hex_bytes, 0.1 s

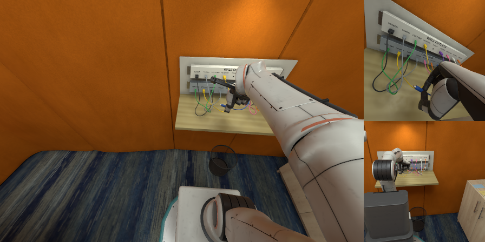R 244 434 484, -5 100 7, 49 -4 87, 0, tips 24 56 155, 26 76 157, 10 64 89, -15 61 80, -31 60 72. Base. Camera 1418, 0 74 67, 100 0 0

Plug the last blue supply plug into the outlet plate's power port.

7DD82C79D7F57EF8DEFFF8008008008008008008007F781C8007F38158017F8815800800800
